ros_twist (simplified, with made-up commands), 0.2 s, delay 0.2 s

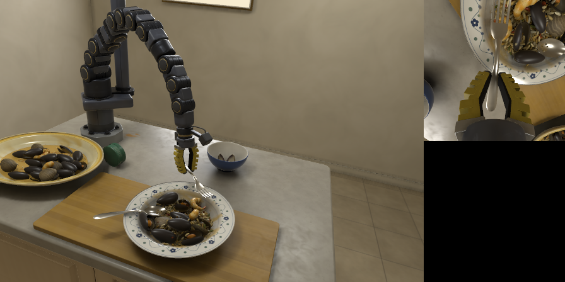R 492 173 124, 20 3 -98, 12 -99 0, 9. Camera 1132 -98 558, -79 42 -45, 43 90 8

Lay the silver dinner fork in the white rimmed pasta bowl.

twist: {linear: {x: 0.009, y: -0.003, z: -0.001}, angular: {x: 0.00, y: 0.00, z: 0.00}}
gripper: {position: 0.009}
